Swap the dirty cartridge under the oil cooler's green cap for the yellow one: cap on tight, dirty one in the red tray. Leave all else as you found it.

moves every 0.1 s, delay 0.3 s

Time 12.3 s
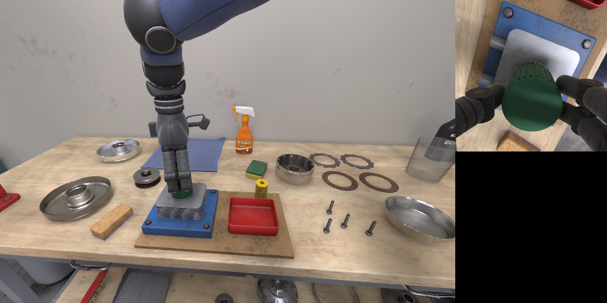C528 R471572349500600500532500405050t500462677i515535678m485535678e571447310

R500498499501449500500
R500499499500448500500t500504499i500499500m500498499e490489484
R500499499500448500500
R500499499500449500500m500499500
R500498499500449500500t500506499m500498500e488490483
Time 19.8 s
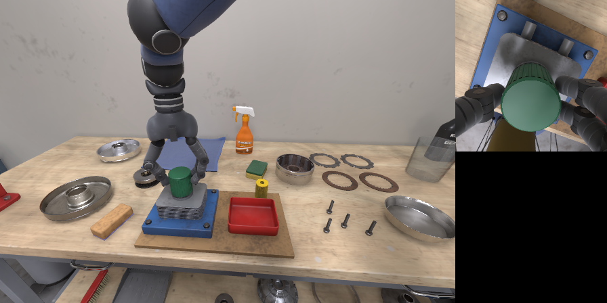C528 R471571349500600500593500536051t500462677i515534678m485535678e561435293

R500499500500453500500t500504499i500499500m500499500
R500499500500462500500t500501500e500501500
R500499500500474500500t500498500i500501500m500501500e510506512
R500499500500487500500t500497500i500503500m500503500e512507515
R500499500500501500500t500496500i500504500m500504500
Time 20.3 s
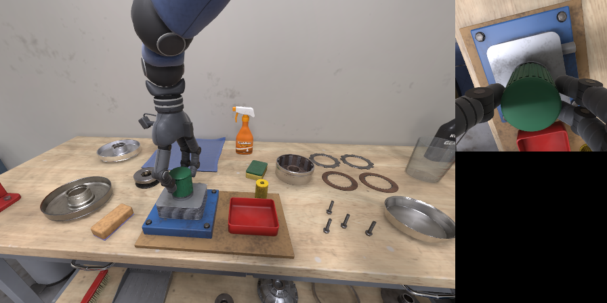C528 R471571349500600500529500596051t500461677i515535678m485535678e554431285

R499499499500518500500t500495500i500507500m500507500e517512524
R498499498500532500500e521516531
R499500499500543500500t500498499
R499500499500549499500i500502500
R498499498500552499500t500501500
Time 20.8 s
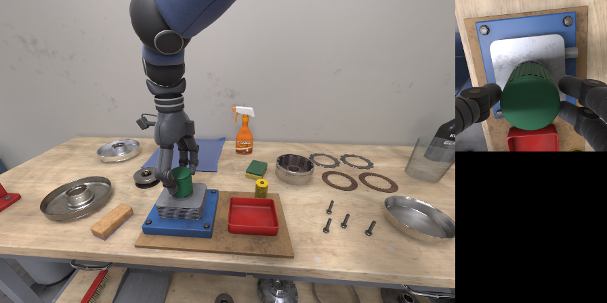C528 R471571349499600500529500596062t500456677i515540678m485540678e560435292

R498499498500551500500i500501500e509512517
R499500499500551500500
R500500499500551499500
R499499499500551499500
R498499499500551500500e507513516
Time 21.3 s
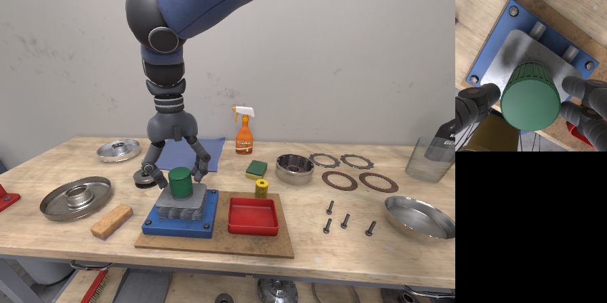C528 R471571349499600500597501526065t500455677i515542678m485542678e569443305

R499499499501551500500
R499499499500552499500
R498499499500551500500e505513516
R498500499500550500500
R499499499500549500500
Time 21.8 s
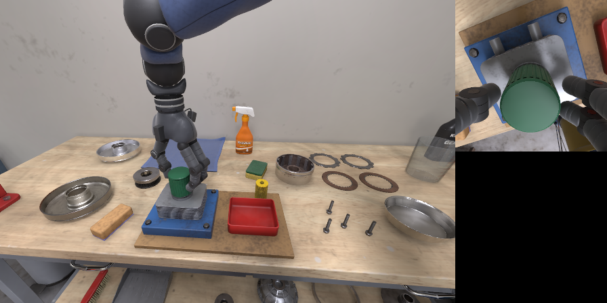C528 R471571349500600500583500444065t500456677i515543678m485542678e572448312

R499500499500549499500e503513513
R499500499500549499500
R498499498500547499500e501507507
R499499499500545500500e501503504
R499499499500544500500
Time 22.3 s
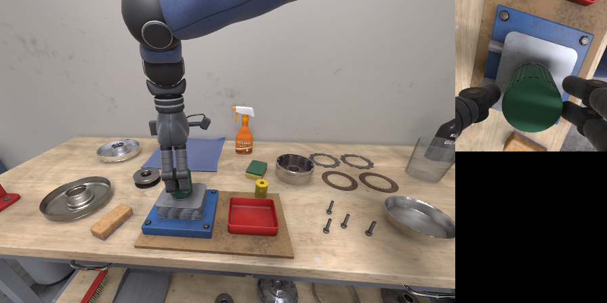C528 R471571349500600500506500400065t500456677i515543678m485542678e575455319

R499500499500546500500
R499500499500548500500e502513512
R499499499500549499500
R499499498500549499500e501511510
R498500499500549500500
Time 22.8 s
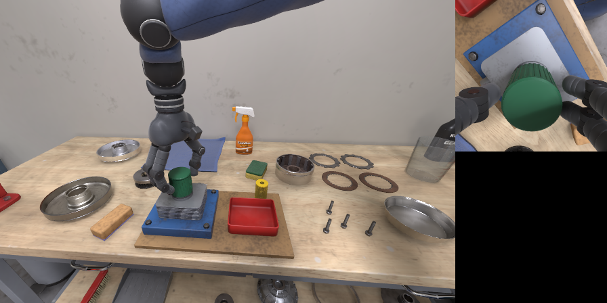C528 R471571349500600500428500430065t500456677i515543678m485542678e577460324

R499499499500549500500e503513511
R499499499500546500500e501507506
R499499499500537500500e499494495
R499499499500526500500t500505500i500495500m500495500
R499498499500515500500e499498498
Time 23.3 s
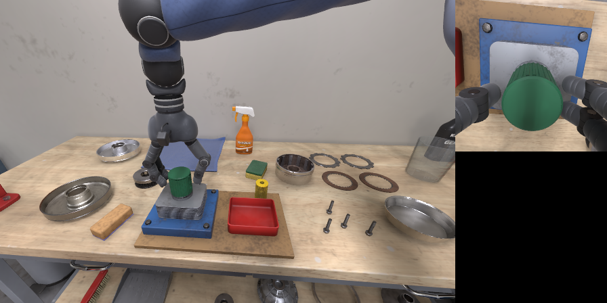C528 R471571349500600500401500514065t500456677i515543678m485542678e578465329

R499500499500507500500t500505499i500495500
Rt500501499i500499500m500500501
Rt500509498i500494499m500494499
Rt500518496i500487497m500487497
Rt500525494i500482496m500481496
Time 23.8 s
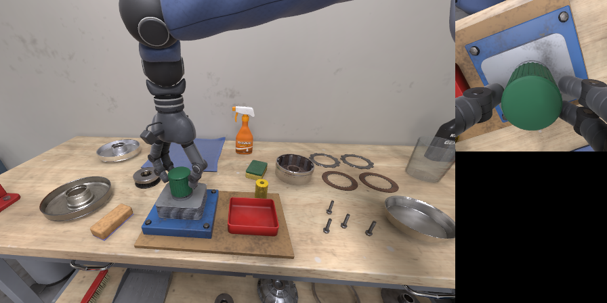C528 R471571349500600500412500547055t500460676i515538678m485538678e578464328

R498499500500496500500t500519495i500487497m500488497
R498498500500482500500t500512497i500491498m500493499
R498498499500467500500t500509498i500494499m500495499
R498498499501457500500t500508498i500495499m500496499e497489490
R498498499501453500500t500507498m500497499
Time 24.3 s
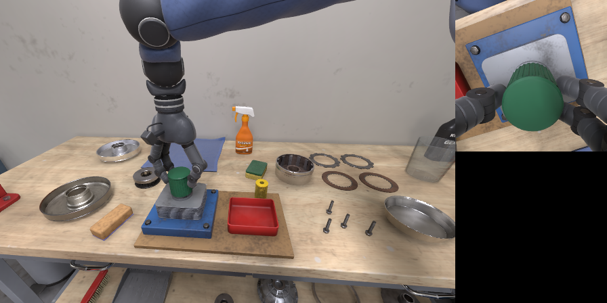C528 R471571349500600499409500542049t500464676i515535677m485535677e578464328

R499498499500451500500i500496499e497488488
R499499499500450500500
R499498499500450500500t500508498i500495499m500496499e496488488
R499498499500451500500t500509498i500493499m500495499
R499498499500450500500t500510498m500494499e495488488
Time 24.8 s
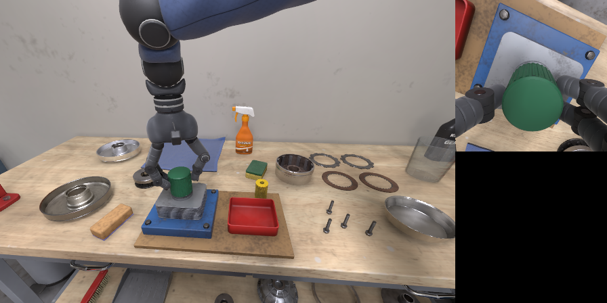C528 R471571349500600500407500463051t500463676i515536678m485536677e576458323

R499498498500450500500t500512498i500491499m500492499
R499498498500449500500e495488486
R499498499500449500500m500493499
R500498499500449500500t500510498i500494499m500495499e494488485
R500499499500448500500t500508498i500495499m500496499
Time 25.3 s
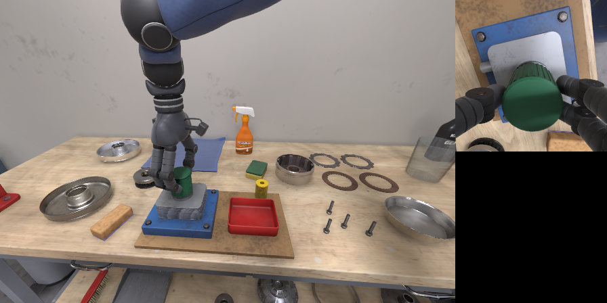C528 R471571349500600500473500404050t500463676i515535678m485535677e574452316

R500498499500448500500t500507499i500496499m500497500e493487485
R500499499500449500500t500506499
R500499499500449500500e492488484
R501499499500449500500i500496499
R501499500500449500500t500506499m500498499
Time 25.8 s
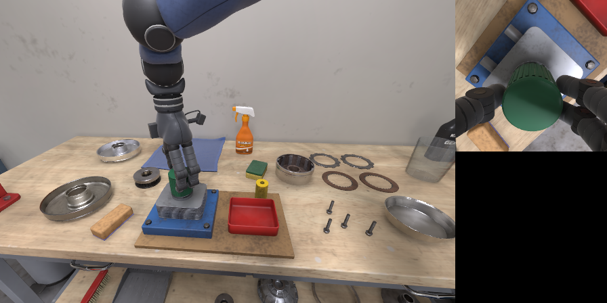C528 R470571349500600500570500429051t500463676i515536678m485535678e569444306

R500499500500449500500i500497500e490489484
R500499500500448500500t500506499
R500499500500448500500t500507499
R500498500500449500500i500496499m500497500e487490482
R500499500500449500500
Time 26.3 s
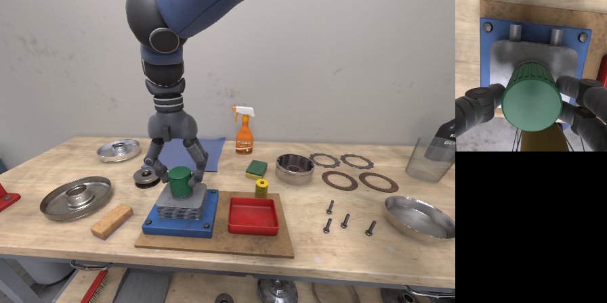C528 R470571349500600500600500506051t500462677i515536678m485535678e565439299

R500499500501449500500i500497499m500498500
R500498500501449500500t500506499
R500499500500456500500t500503500i500499500m500499500e492496492
R500499501500466500500t500499500i500501500m500501500e503503507
R500499501500479500500t500498500i500502500m500502500e510507515
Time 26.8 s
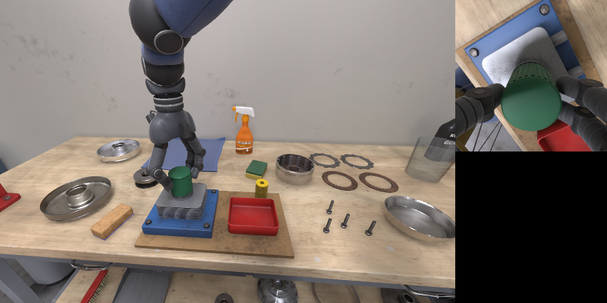C528 R471571349500600500553500585051t500462677i515535678m485535678e558433290

Rt500497500i500503500m500503500e509507514
R499499499500509500500t500497500i500504500m500505500
R498499499500524500500t500496500i500506500m500506500
R498499498500537500500t500496499
R499500498500546499500t500498499
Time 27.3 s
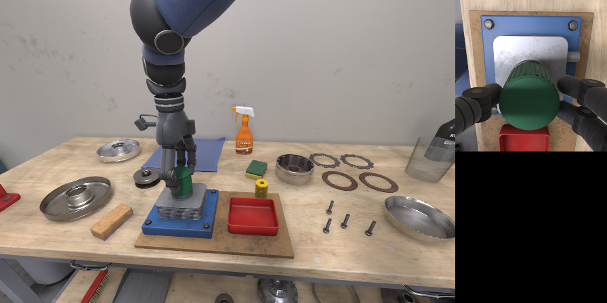C528 R471571349500600500513501599057t500458677i515538678m485537678e559434291

R499500499500551499500
R499500499500552500500t500501500m500501500e510512518
R499499499501551500500
R499499498500551499500
R498499499500551499500
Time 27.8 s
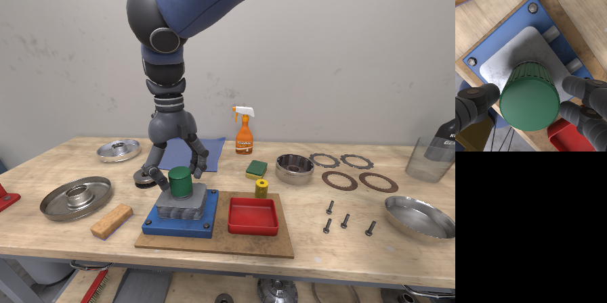C528 R471571349500600499579501562065t500455676i515543678m485542678e565439299

R498500499500551500500e508513517
R499499499500551500500
R499499499500551500500
R498499499500551500500e505513516
R499500499500551499500
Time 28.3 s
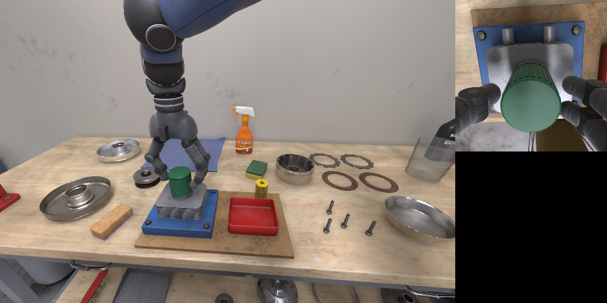C528 R471571349500600500596500472065t500455676i515543678m485543678e570445308

R499499499500552499500
R499499499500551500500e505513515
R499500499500550500500
R499499499500549499500
R498500499500546499500e501510510
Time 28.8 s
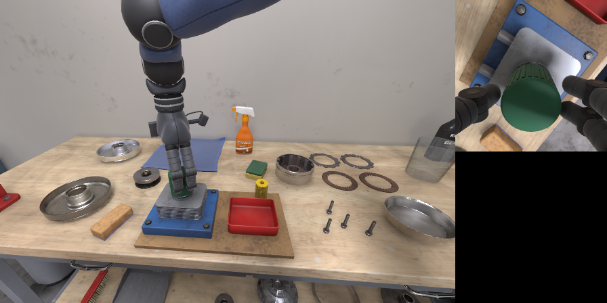C528 R471571349500600500533500405065t500456676i515543678m485543678e574452316

R498499499500544500500e500503503
R499499498500545500500
R499499499500547499500e502510510
R499500500500548499500
R499500499500549500500e502512511
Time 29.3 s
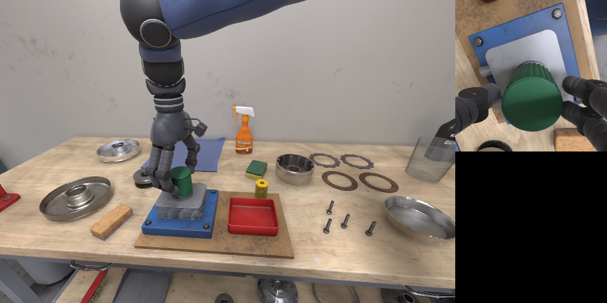C528 R471571349500600500449500414065t500456676i515543678m485543678e576457321

R499499498500549500500
R499499498500549500500
R499499499500548499500e501512511
R499500499500542499500e499500500
R498499499500532500500t500502500i500498500m500498500e498492492
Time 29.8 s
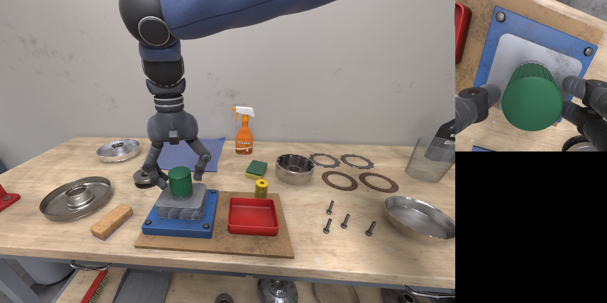C528 R471571349500600500401500487065t500456676i515543678m485543678e578462326

R498498498501521500500t500510500i500490500m500490500
R499499499500511500500t500512500i500488500m500488500
R499500500500504500500t500505499i500496499m500496499
R499500500t500514496i500490497m500490497
Rt500527491i500481495m500482495
